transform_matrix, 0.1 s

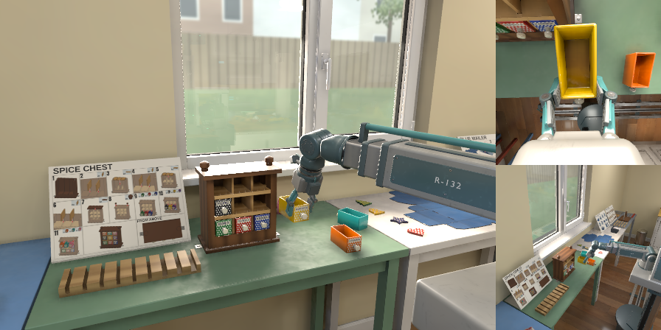R 615 195 956, 37 0 -93, 3 -100 1, 53. Base. Camera -250 652 1318, 92 -31 -23, -32 -95 0
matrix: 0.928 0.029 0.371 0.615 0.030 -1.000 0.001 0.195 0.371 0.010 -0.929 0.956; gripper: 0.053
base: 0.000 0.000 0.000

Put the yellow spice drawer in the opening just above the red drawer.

matrix: 0.926 0.020 0.378 0.604 0.019 -1.000 0.007 0.264 0.378 0.000 -0.926 0.958; gripper: 0.044
